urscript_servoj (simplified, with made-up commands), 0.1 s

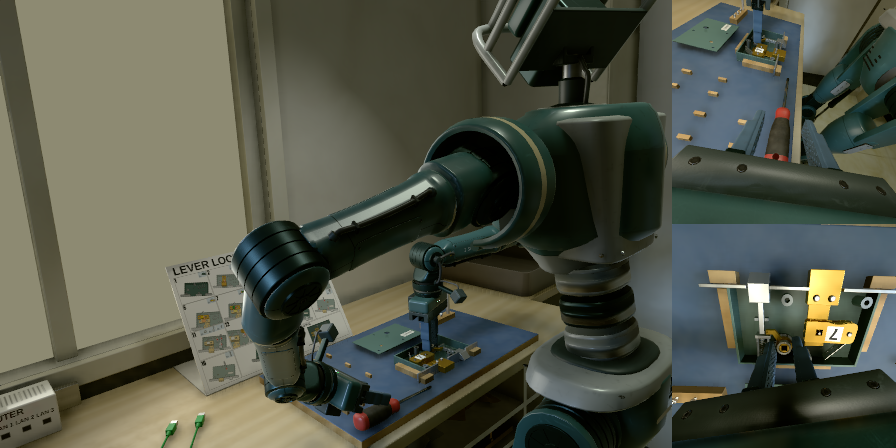R joints 51 20 -84 99 -127 88 63, 360 -28 45, -1 0 -100, -26 97 0, 22. L joints 30 81 -83 104 -25 46 -129, 258 255 77, 0 -87 -49, -100 0 0, 50. Torso joints 487. Base. Camera -350 806 550, 76 -62 -19, -64 -77 -7
right: servoj([0.8955, 0.3528, -1.4706, 1.7344, -2.2104, 1.5334, 1.0988])
right: rq_move(205)
left: servoj([0.5321, 1.4217, -1.4561, 1.8154, -0.4450, 0.8018, -2.2475])
left: rq_move(140)
set_torso([0.487])
set_base([0.000, 0.000, 0.0000])

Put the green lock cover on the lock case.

right: servoj([0.9029, 0.3523, -1.4646, 1.7401, -2.2025, 1.5433, 1.1001])
